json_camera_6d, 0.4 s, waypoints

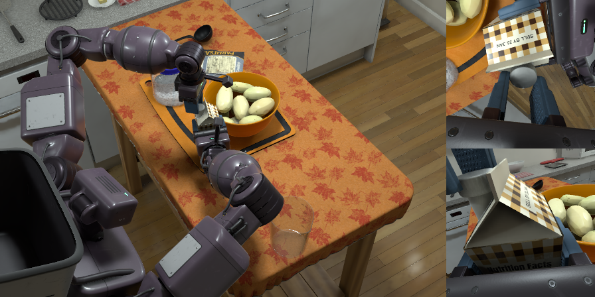R -46 -73 1774, -20 -72 66, 98 -17 10, 69. L -83 -126 1712, 3 67 75, -27 72 -64, 29. Camera 2329, -3 -67 -74
{"right": {"position": [-0.046, -0.073, 1.774], "rotation": [-0.037, -0.669, -0.742, 0.980, -0.171, 0.104], "gripper": 0.069}, "left": {"position": [-0.083, -0.126, 1.712], "rotation": [0.963, 0.181, -0.200, -0.268, 0.724, -0.636], "gripper": 0.029}}

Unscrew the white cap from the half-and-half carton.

{"right": {"position": [-0.045, -0.073, 1.774], "rotation": [-0.035, -0.669, -0.743, 0.980, -0.168, 0.105], "gripper": 0.059}, "left": {"position": [-0.082, -0.120, 1.704], "rotation": [0.912, -0.320, 0.256, 0.409, 0.674, -0.615], "gripper": 0.019}}
